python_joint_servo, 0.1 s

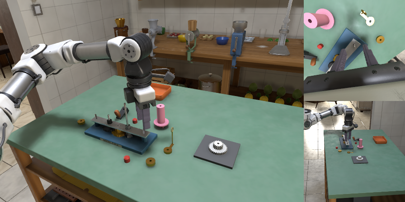R joints -21 102 74 117 72 98 -49, 561 -261 91, 1 0 -100, -75 -66 -1, 44. Torso joints 567. Base. Camera 51 -495 458, 82 33 -47, 34 -94 -6
arm.servo_j([-0.371, 1.787, 1.297, 2.038, 1.260, 1.711, -0.864])
arm.gripper.move(0.044)
torso.move(0.567)
base.move(0.000, 0.000, 0.000)

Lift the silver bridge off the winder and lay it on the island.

arm.servo_j([-0.514, 1.716, 1.228, 2.115, 1.271, 1.788, -0.305])
